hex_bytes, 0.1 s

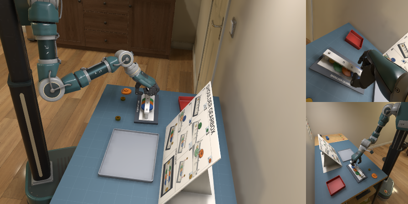R 18 718 1093, 2 100 0, 100 -2 -4, 20, tips 17 22 107, 17 72 108, 6 43 74, -10 40 65, -21 39 58. Base. Camera 801, 4 57 82, 100 -7 0

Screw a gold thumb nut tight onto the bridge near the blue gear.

7567217F48157FA805C9C800800800800800800800800800800800800800800800800800800
